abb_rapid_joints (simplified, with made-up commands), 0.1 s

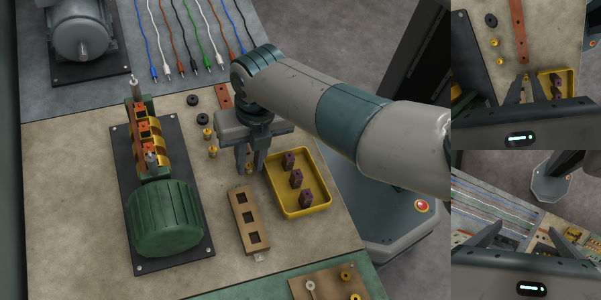R joints 125 64 -80 138 -48 104 -99, 323 -301 398, 0 0 -100, 0 100 0, 128. L joints 92 19 -115 105 -95 66 -19, 535 44 26, 0 0 -100, -96 28 0, 24. Torso joints 730. Camera 809 380 763, -29 -45 -85, -85 52 2
T_ROB_R: MoveAbsJ [125.2,64.4,-80.3,138.1,-47.9,104.3,-99.3], v10, fine, tool0;
T_ROB_R: g_MoveTo 128.0;
T_ROB_L: MoveAbsJ [92.1,18.6,-115.3,105.5,-95.1,65.9,-18.5], v10, fine, tool0;
T_ROB_L: g_MoveTo 24.1;
Set_torso [730.5];

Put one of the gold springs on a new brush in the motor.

T_ROB_L: MoveAbsJ [91.1,18.5,-115.7,104.9,-96.2,65.3,-18.4], v80, fine, tool0;
